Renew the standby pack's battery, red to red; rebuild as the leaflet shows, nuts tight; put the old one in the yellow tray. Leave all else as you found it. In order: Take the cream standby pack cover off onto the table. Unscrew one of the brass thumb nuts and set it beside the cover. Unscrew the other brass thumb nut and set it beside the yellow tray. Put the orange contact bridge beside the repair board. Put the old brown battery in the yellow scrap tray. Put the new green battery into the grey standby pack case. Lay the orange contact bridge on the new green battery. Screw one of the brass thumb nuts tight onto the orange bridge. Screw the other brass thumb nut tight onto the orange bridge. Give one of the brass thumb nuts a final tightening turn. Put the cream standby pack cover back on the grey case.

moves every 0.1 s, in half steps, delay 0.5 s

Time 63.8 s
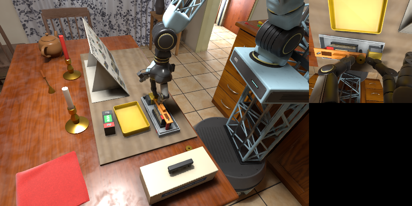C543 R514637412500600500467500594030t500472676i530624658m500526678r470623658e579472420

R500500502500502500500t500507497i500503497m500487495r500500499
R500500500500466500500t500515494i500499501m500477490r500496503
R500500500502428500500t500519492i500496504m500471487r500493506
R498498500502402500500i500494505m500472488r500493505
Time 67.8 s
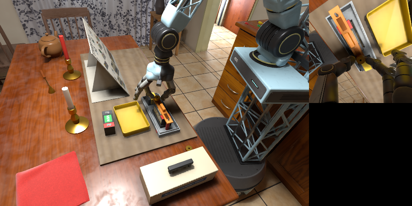C543 R514637412500600500403500525028t500473675i530596675m500524677r470602674e576471432

R500502500500610500500t500503500i500505496m500497500r500503497
R500502500500610500500t500505500m500495500
R500502500500602500500t500505500
R500500500500576500500t500505500m500495500
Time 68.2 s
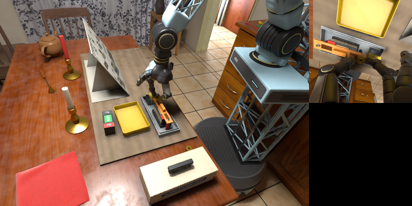C543 R514637412500600500449500586030t500472676i530617664m500526678r470620662e578472423

R500500500500542502500t500501499m500497499
R500500500500502502500t500506497i500497502m500490496r500501499
R500500500500466500500t500511496i500493506m500482493r500497502
R500500500500428500500t500513495i500493506m500480492r500493505
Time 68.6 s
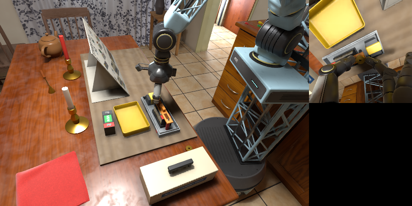C543 R514637412500600500525500597027t500474676i530624657m500524678r470621660e581473413

R500498500502402500500i500492506r500493506
R500498500502390500500t500512496i500492506m500480492r500495503
R500498500500388500500i500492506r500498501
R500498500500390500500i500492505r500497502
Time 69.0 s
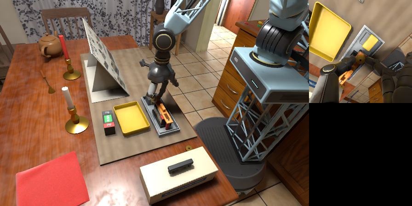C543 R514637412499600500556500583023t500476676i530624657m500522678r470621660e582474409

R500498500500390500500i500492505r500493504
R500498500500388498500i500492505
R500498500500386498500i500492505r500496502
R500498500500386500500i500493504r500496502
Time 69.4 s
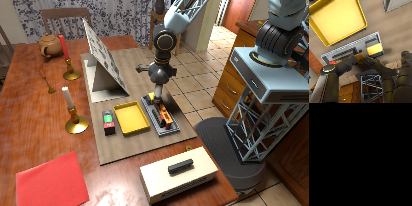C543 R514637412500600501499499600020t500477675i530615665m500521678r470611669e580473416

R500498498500388500500r500495502e486500556
R500498500500390500500
R500498500500390498500i500498501r500496502
R500498498500390500500r500496502
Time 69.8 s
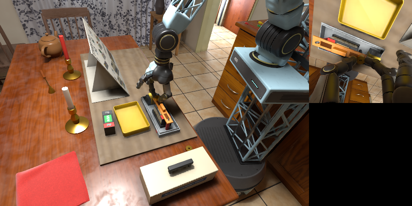C543 R514637412499600500428499569020t500477675i530605671m500521678r470604672e577472425

R500498498500390500500
R500498500500390500500
R500500500502390498500
R500498500502404500500
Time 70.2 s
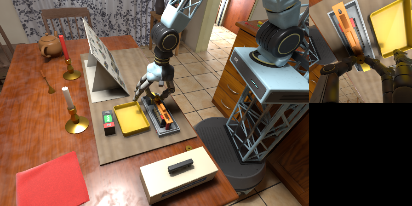C543 R514637412499600500400499496020t500477675i530599675m500521678r470599675e574472436

R500498500500432500500
Rt500506498m500490497
R500500500500508500500t500501500m500500501
R502498500500546500500t500499500m500501500
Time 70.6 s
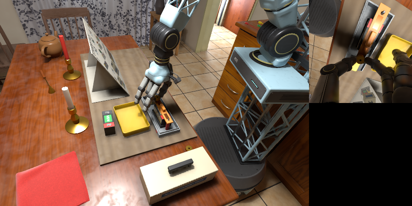C543 R514637412499600500432499427020t500477675i530598675m500521678r470595676e572473445

R502496500500582500500
R502496500498604500500t500499499m500501499
R500498500498612500500
R500500500498612500500t500497500m500502500
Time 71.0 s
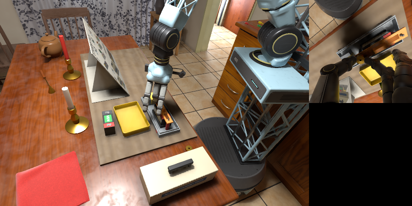C543 R514637412499600500476500403021t500477675i530598675m500521678r470595676e570474452

R500500500500610500500m500502500
R502498500500610500500t500498500
R500498500500610500500i500509495r500510495
R500500500500610500500t500499500i500516491m500501500r500517491
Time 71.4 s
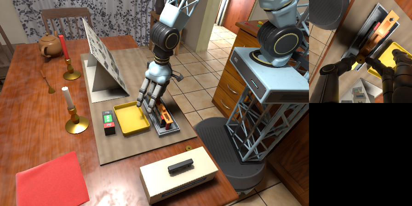C543 R514637412499600500433500426025t500475676i530598675m500523678r470595676e572473445

R500500500500610500500i500520487r500519489
R502500500500610500500i500517488r500516489
R500500500500610500500i500510492m500501500r500512491e510500463
R500500500500610500500i500509492r500510492
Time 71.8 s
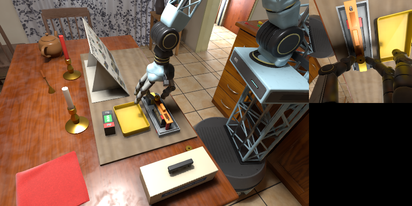C543 R514637412499600500400499496029t500473676i530598675m500525678r470595676e575471435

R500502500500610502500i500505496
R500504500500610502500i500504496m500499500r500503497
R500504500500610500500t500504500i500503497m500496500r500502498
R500502500500608500500m500495500
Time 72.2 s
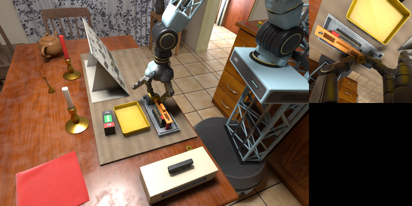C543 R514637412500600500427500568030t500472675i530616665m500526678r470614666e578471426

R500500500500588500500t500504500
R502498500500562502500t500504500m500495500
R500500502500534502500t500502499i500499501m500495498r500502498
R500500500500512500500t500507498i500494505m500488496r500499501
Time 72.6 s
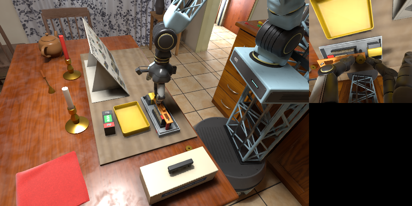C543 R514637412500600500496500600031t500472675i530623659m500526678r470623658e580472417

Rt500512495i500493506m500481492r500495504
Rt500513495i500492506m500481492r500492506
Ri500492506m500480492r500491507
R500498500500494500500i500492506r500492506
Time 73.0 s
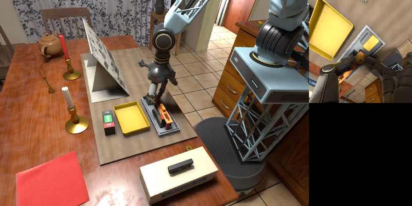C543 R514637412500600500556500583024t500475676i530625657m500523678r470622659e582474409

R500498502500482500500t500512496i500492505r500492505
R500498502500460500500i500492505r500494504
R500498500500428500500i500492505r500495503
R500498500500402500500i500492505r500494503
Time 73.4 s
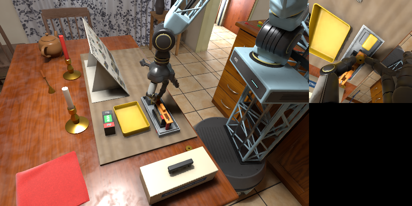C543 R514637412500600500561500579021t500476675i530618662m500521677r470617663e582474409

R498498500500390500500i500492505r500496502
R498498500500388500500i500493504r500496502
R498498500500390500500r500495502
R500498500500390500500
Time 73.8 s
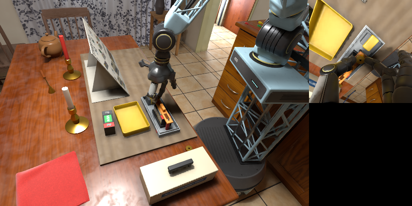C543 R514637412500600500550500587021t500476675i530608669m500521677r470607670e582474410

R500498500500390500500
R500498498500390500500i500499500r500496502
R500498498500390500500
R500498498500390500500
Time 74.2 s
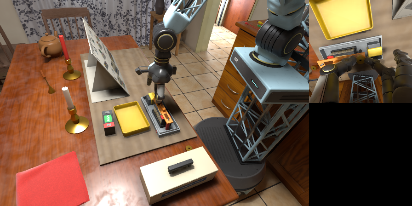C543 R514637412500600500479500598021t500477675i530599675m500521677r470602673e579472419

R500498498500390500500i500498500
R500500498500390500500
R500500498500390498500
R500498498502390498500e484506554
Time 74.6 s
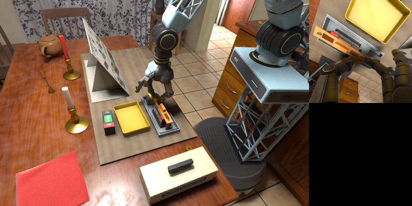C543 R514637412500600500416499554021t500477675i530597676m500521677r470597675e577472428

R502498498502390500500
R502500500500390500500
R502500500500402498500
R500500500500428498500
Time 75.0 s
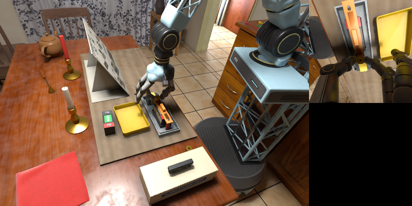C543 R514637412499600500402499479021t500477675i530594676m500521677r470594677e574472437

R502498500500464500500t500507498m500489497
R502498500500504500500t500501500m500499500
R502498500500542500500t500499500m500501500
R502498500498580500500
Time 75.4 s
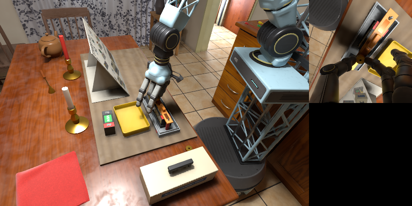C543 R514637412499600500446500416021t500476675i530594676m500521677r470594677e571473447

R500496500498602500500t500499499m500500499
R500498500500610500500t500499500m500501500
R500498500500612500500t500497500i500504498m500502500r500504498
R502500500500612500500
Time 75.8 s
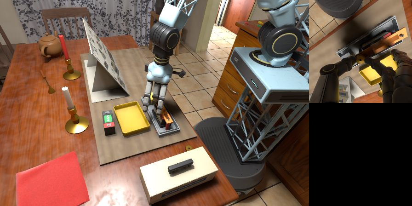C543 R514637412499600500474500404022t500476676i530594676m500522678r470594677e570474452

R500500500498610500500t500498500
R500500500500610500500i500512494m500501500r500513493
R500500500500610500500i500515492m500501500r500519489
R502498500500610500500i500519488m500501500r500518488
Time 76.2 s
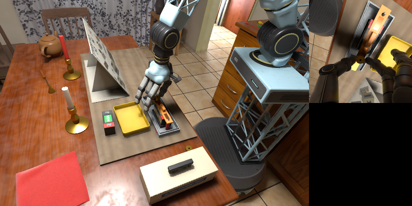C543 R514636412500600500421500439025t500474675i530594676m500523678r470594677e572472444

R500500500500610502500i500514491r500514490
R500500500500610502500i500511492r500510492
R502500500500610500500i500507494
R500500500500610500500r500503497
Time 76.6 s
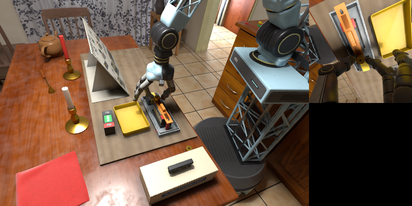C543 R514637412500600500401500514029t500472675i530600673m500525678r470600674e575471434

R500502500500610500500i500504496m500499500e510506459
R500504498500608500500t500503500m500496500
R500502502500608500500t500504500m500495500
R500500500500592502500m500495500
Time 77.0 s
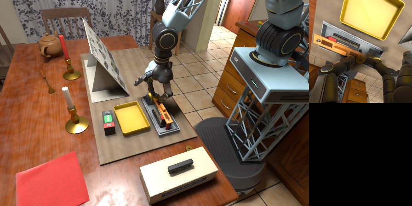C543 R514637412499600500440500580030t500472675i530621660m500526678r470621660e578471424

R500500500500566502500t500504500m500495500
R500500500500526500500t500500501m500498499
R500500500500488500500t500505498i500503498m500490496r500502498
R500500500500448500500t500510496i500499501m500483493r500498502
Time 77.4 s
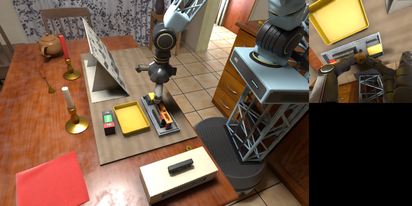C543 R514637412500600500514500599029t500472675i530620661m500525678r470621660e580473416

R500500500500416500500t500513495i500494504m500479492r500494505
R500498500502396500500i500491507r500493506
R500498500502390500500i500492506r500492506
R500498500500388500500i500492505r500494504
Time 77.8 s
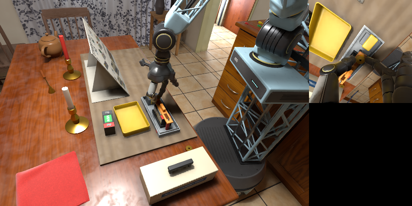C543 R514637412500600500558500581024t500475676i530620661m500522679r470621661e582474409

R500498500500388500500i500492505r500495503
R500498500500390500500i500492505r500495503
R500498500500390498500i500492505r500494503
R500498500500390498500i500493504r500494504
